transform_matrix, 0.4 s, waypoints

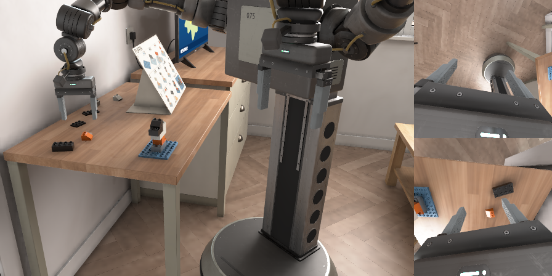R 594 -327 119, -1 0 -100, 83 -55 -1, 81. L 459 371 308, 0 0 -100, 0 -100 0, 110. Base. Camera 952 759 516, -58 -72 -40, -79 62 2
right matrix: 0.551 0.835 -0.010 0.594 0.835 -0.551 0.003 -0.327 -0.003 -0.010 -1.000 0.119; gripper: 0.081
left matrix: 1.000 0.001 0.001 0.459 0.001 -1.000 0.001 0.371 0.001 -0.001 -1.000 0.308; gripper: 0.110
base: 0.000 0.000 0.000

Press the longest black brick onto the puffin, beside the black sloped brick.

right matrix: 0.481 0.877 -0.003 0.643 0.877 -0.481 -0.004 -0.367 -0.005 -0.001 -1.000 0.058
left matrix: 1.000 0.001 0.000 0.459 0.001 -1.000 0.001 0.371 0.000 -0.001 -1.000 0.308
